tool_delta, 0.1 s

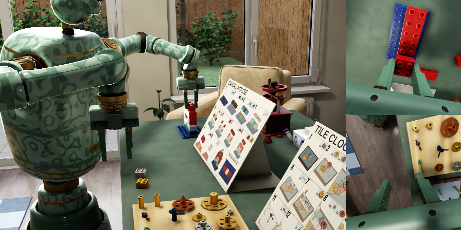R -149 350 898, -2 100 0, 98 1 18, 48. L 60 429 1640, 0 100 0, 99 0 16, 30. Base. Camera 560, -1 27 96, 100 4 0

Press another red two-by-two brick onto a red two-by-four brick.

R500500500 L499500502500500500470 B500500500
